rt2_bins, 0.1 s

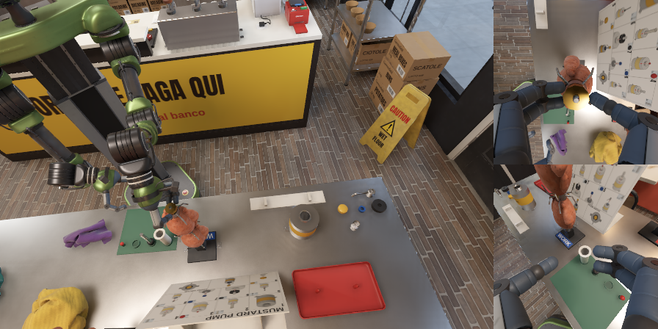R 578 -86 1064, 76 21 -61, 26 -97 0, 46, tips 0 -32 130, 12 31 130, -12 31 130. L 783 9 1185, 13 15 -98, 75 -66 0, 30, tips 0 26 129, 12 -22 131, -12 -21 130. Base. Camera 1184 22 1830, -47 32 -82, 65 75 -8

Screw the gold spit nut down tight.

0 128 128 128 128 128 128 162 128 128 128 128 128 128 128 128 128 128 128 129 129 129 133 204 128 123 127 128 127 128 128 128 127 128 128 128
